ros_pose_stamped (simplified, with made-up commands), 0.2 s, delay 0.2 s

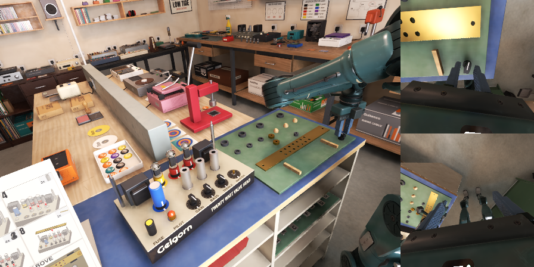R 481 -10 324, 0 0 -100, 0 -100 0, 110. L 349 188 41, 0 0 -100, 50 -87 0, 30. Base. Camera -475 520 542, 82 24 -52, 21 -97 -12
right_pose: {position: {x: 0.4805, y: -0.0103, z: 0.3236}, orientation: {x: -1.000, y: 0.000, z: 0.000, w: 0.000}}
right_gripper: {position: 0.1100}
left_pose: {position: {x: 0.3494, y: 0.1880, z: 0.0412}, orientation: {x: -0.967, y: -0.257, z: 0.002, w: 0.000}}
left_gripper: {position: 0.0300}
base: {forward: 0.0000, left: 0.0000, turn_left: 0.000}

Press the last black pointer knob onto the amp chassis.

right_pose: {position: {x: 0.4806, y: -0.0104, z: 0.3238}, orientation: {x: -1.000, y: 0.000, z: 0.000, w: 0.000}}
left_pose: {position: {x: 0.3492, y: 0.1877, z: 0.0298}, orientation: {x: -0.966, y: -0.258, z: 0.002, w: 0.000}}
base: {forward: -0.0001, left: -0.0001, turn_left: 0.000}
